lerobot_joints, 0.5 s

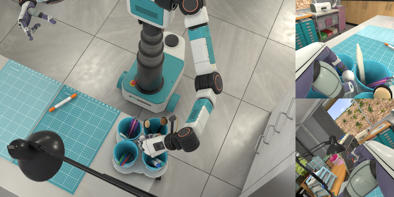R joints 25 52 20 122 94 -58 67, 480 -250 451, 20 97 -15, 98 -19 11, 65, tips 15 -10 122, 16 103 119, 6 36 87, -9 32 78, -19 32 71. L joints 52 36 -16 69 88 -88 -13, 606 247 175, -28 -53 -80, -84 54 -7, 4, tips 16 -30 121, 16 -66 123, 6 -33 79, -8 -29 72, -17 -30 63. Torso joints 344. Camera 1072 453 1603, -40 -17 -90, -44 90 3
{"right_j1.pos": 25.3, "right_j2.pos": 51.7, "right_j3.pos": 20.0, "right_j4.pos": 122.4, "right_j5.pos": 93.6, "right_j6.pos": -57.7, "right_j7.pos": 66.9, "right_grip.pos": 70, "right_thumb_x.pos": 14.9, "right_thumb_y.pos": -10.0, "right_thumb_z.pos": 121.9, "right_index_x.pos": 15.9, "right_index_y.pos": 103.2, "right_index_z.pos": 118.6, "right_middle_x.pos": 6.1, "right_middle_y.pos": 36.1, "right_middle_z.pos": 87.0, "right_ring_x.pos": -8.9, "right_ring_y.pos": 31.8, "right_ring_z.pos": 78.3, "right_little_x.pos": -18.6, "right_little_y.pos": 32.2, "right_little_z.pos": 70.6, "left_j1.pos": 52.5, "left_j2.pos": 36.4, "left_j3.pos": -15.6, "left_j4.pos": 69.0, "left_j5.pos": 87.7, "left_j6.pos": -87.7, "left_j7.pos": -13.2, "left_grip.pos": 5, "left_thumb_x.pos": 15.8, "left_thumb_y.pos": -30.3, "left_thumb_z.pos": 121.0, "left_index_x.pos": 15.9, "left_index_y.pos": -66.2, "left_index_z.pos": 122.8, "left_middle_x.pos": 6.3, "left_middle_y.pos": -33.2, "left_middle_z.pos": 79.4, "left_ring_x.pos": -8.0, "left_ring_y.pos": -29.4, "left_ring_z.pos": 71.7, "left_little_x.pos": -16.6, "left_little_y.pos": -30.3, "left_little_z.pos": 62.8, "t1.pos": 344.2}

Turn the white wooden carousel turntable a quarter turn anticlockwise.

{"right_j1.pos": 25.6, "right_j2.pos": 51.7, "right_j3.pos": 19.6, "right_j4.pos": 122.1, "right_j5.pos": 93.6, "right_j6.pos": -57.7, "right_j7.pos": 66.8, "right_grip.pos": 70, "right_thumb_x.pos": 14.8, "right_thumb_y.pos": -9.7, "right_thumb_z.pos": 122.0, "right_index_x.pos": 15.8, "right_index_y.pos": 103.4, "right_index_z.pos": 119.0, "right_middle_x.pos": 6.4, "right_middle_y.pos": 36.6, "right_middle_z.pos": 87.5, "right_ring_x.pos": -8.9, "right_ring_y.pos": 31.7, "right_ring_z.pos": 77.9, "right_little_x.pos": -17.9, "right_little_y.pos": 32.4, "right_little_z.pos": 70.5, "left_j1.pos": 47.1, "left_j2.pos": 38.5, "left_j3.pos": -13.5, "left_j4.pos": 77.7, "left_j5.pos": 84.5, "left_j6.pos": -81.7, "left_j7.pos": -3.5, "left_grip.pos": 0, "left_thumb_x.pos": 16.8, "left_thumb_y.pos": -42.6, "left_thumb_z.pos": 117.1, "left_index_x.pos": 18.0, "left_index_y.pos": -49.5, "left_index_z.pos": 118.9, "left_middle_x.pos": 7.0, "left_middle_y.pos": -31.6, "left_middle_z.pos": 73.0, "left_ring_x.pos": -7.9, "left_ring_y.pos": -27.7, "left_ring_z.pos": 65.4, "left_little_x.pos": -16.0, "left_little_y.pos": -29.7, "left_little_z.pos": 59.1, "t1.pos": 344.1}
